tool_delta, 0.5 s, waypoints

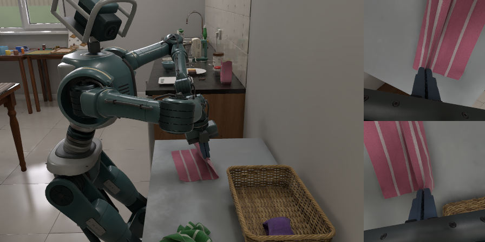R 82 541 1066, 20 98 10, 96 -22 19, 2. L 43 542 1277, 20 98 -3, -96 19 -20, 2. Base. Camera 1395, 0 36 93, 100 1 0

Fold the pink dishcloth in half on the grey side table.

R496459516499500500503 L501540518508500499498 B500500500
